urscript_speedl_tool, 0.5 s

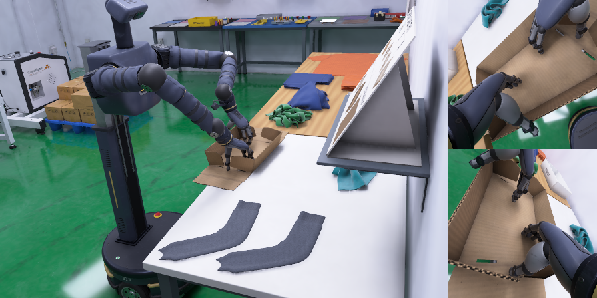R -3 759 1472, 1 100 -1, 77 0 64, 83, tips 15 -1 125, 21 95 126, 4 99 124, -13 97 121, -27 96 107. L -4 734 1650, -23 97 13, -85 -26 46, 96, tips 15 16 122, 21 -106 124, 4 -106 125, -12 -107 121, -28 -105 102. Base. Camera 1575, -3 42 91, 100 8 0

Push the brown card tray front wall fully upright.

speedl(in_tool([0.000, 0.000, 0.000, 0.00, 0.00, 0.00]), a=5) # right
rq_move(35) # right
set_thumb([0.000, 0.000, 0.000]) # right
set_index([0.000, 0.000, 0.000]) # right
set_middle([0.000, 0.000, 0.000]) # right
set_ring([0.000, 0.000, 0.000]) # right
set_little([0.000, 0.000, 0.000]) # right
speedl(in_tool([0.001, -0.006, 0.023, 0.00, 0.00, 0.00]), a=5) # left
rq_move(0) # left
set_thumb([0.001, -0.007, 0.002]) # left
set_index([0.000, 0.000, 0.000]) # left
set_middle([0.000, 0.000, 0.000]) # left
set_ring([0.000, 0.000, 0.000]) # left
set_little([0.000, 0.000, 0.000]) # left
set_base([0.000, 0.000, 0.000])
